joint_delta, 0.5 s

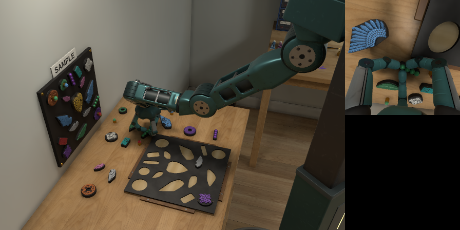R joints -34 41 49 -40 -97 -81, 530 225 5, 0 0 -100, -39 92 0, 16, tips 0 -15 136, 15 9 137, -15 8 137. Torso joints 670. Base. Camera -417 723 906, 67 -43 -61, -54 -84 0

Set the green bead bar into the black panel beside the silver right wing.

R501499511498493493484t500505497i492495494m509495494 B500500500
